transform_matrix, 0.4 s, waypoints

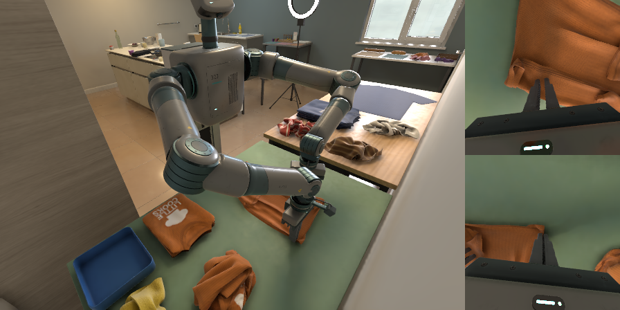R 602 -155 19, 0 0 -100, 0 -100 0, 3. L 521 47 16, 0 0 -100, -87 -50 0, 12. Base. Camera 782 -616 699, -59 57 -57, 72 70 -4
right matrix: 1.000 0.004 -0.002 0.602 0.004 -1.000 0.002 -0.155 -0.002 -0.002 -1.000 0.019; gripper: 0.003
left matrix: 0.500 -0.866 0.002 0.521 -0.866 -0.500 0.000 0.047 0.001 -0.002 -1.000 0.016; gripper: 0.012
base: 0.000 0.000 0.000

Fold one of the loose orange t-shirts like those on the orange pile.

right matrix: 1.000 -0.004 0.002 0.603 -0.004 -1.000 -0.003 -0.171 0.002 0.003 -1.000 0.018; gripper: 0.000
left matrix: 0.501 -0.866 0.001 0.521 -0.866 -0.501 0.000 0.047 0.001 -0.001 -1.000 0.014
